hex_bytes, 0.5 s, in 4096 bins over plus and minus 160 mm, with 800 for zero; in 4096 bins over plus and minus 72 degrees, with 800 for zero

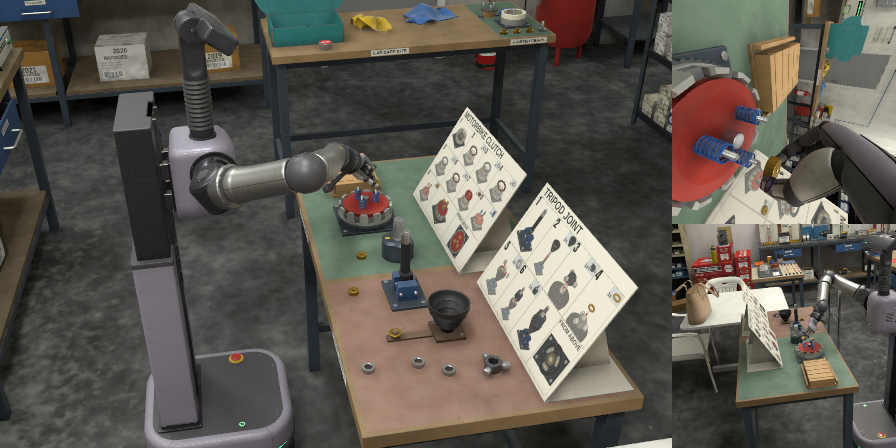R 84 1008 1885, 69 72 6, -8 0 100, 12, tips 13 22 105, 13 54 106, 5 38 53, -8 36 47. Base. Camera 1123, -1 52 86, 100 2 0

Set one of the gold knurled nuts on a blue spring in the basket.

8A28148AA7FB7EA803FFF8008008008008008008017F880F8007F780F800800800
